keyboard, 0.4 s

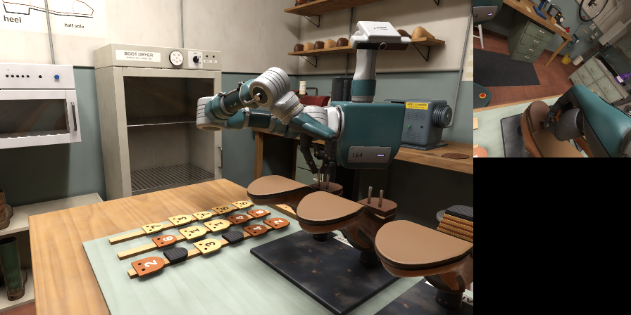R 196 189 692, 8 100 -3, 98 -9 -18, 0, tips 15 37 124, 16 55 125, 6 44 71, -10 40 62, -22 40 56. Base. Camera 1208, 0 23 97, 100 -1 0

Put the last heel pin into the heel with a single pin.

> d2 f7 s1
